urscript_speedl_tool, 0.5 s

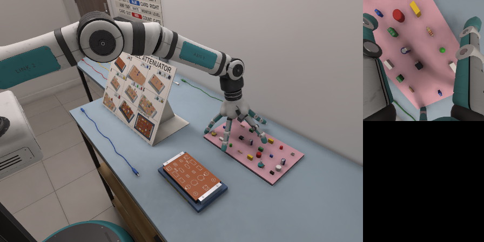R 168 585 659, 13 98 -17, -60 22 77, 158, tips 0 -117 127, 109 -35 133, 69 94 130, -69 94 129, -109 -35 133. Base. Camera 1403, -4 61 79, 100 7 0

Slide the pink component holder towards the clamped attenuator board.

speedl(in_tool([0.017, -0.053, 0.012, 0.00, 0.00, 0.00]), a=5)
rq_move(0)
set_thumb([0.000, 0.000, 0.000])
set_index([0.000, 0.000, 0.000])
set_middle([0.001, 0.003, -0.001])
set_ring([0.002, 0.001, 0.000])
set_little([0.000, 0.000, 0.000])
set_base([0.000, 0.000, 0.000])
